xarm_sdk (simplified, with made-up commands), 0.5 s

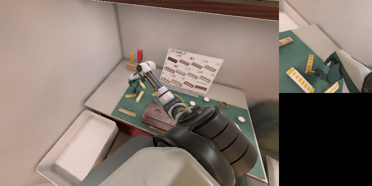R 512 -355 96, 0 0 -100, 78 63 0, 18, tips 15 24 125, 15 69 126, 7 44 74, -10 40 66, -22 39 60. Base. Head -38 52. Camera 54 -52 711, 48 -38 -79, -61 -79 0
arm.set_servo_cartesian([512.3, -355.4, 95.5, -179.9, -0.2, 129.1])
arm.set_gripper_position(155)
arm.move_thumb(15.1, 23.9, 124.6)
arm.move_index(15.0, 69.3, 125.5)
arm.move_middle(6.5, 43.6, 74.4)
arm.move_ring(-9.7, 40.2, 66.5)
arm.move_little(-21.5, 38.9, 60.0)
base.move(0.0, 0.0, 0.0)
head.move(-37.9, 51.9)

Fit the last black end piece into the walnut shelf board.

arm.set_servo_cartesian([517.1, -364.0, 79.7, -180.0, 0.2, 132.1])
arm.move_thumb(15.3, 23.9, 124.6)
arm.move_index(14.8, 69.8, 125.3)
arm.move_middle(6.5, 43.6, 74.5)
arm.move_ring(-9.7, 40.2, 66.6)
arm.move_little(-21.3, 38.9, 60.2)
base.move(-0.1, 0.1, 0.0)
head.move(-37.8, 52.0)
